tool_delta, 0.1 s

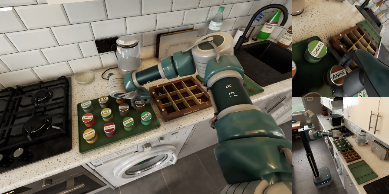R -29 545 435, 0 100 -1, 78 1 63, 50, tips 15 13 125, 24 78 126, 6 78 125, -10 40 66, -21 40 59. Base. Head -20 49. Camera 1507, 0 75 66, 100 0 0

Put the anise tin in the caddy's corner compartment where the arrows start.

R500500500500500500483t500499500i500498500m500494500r500500500l500500499 B500500500
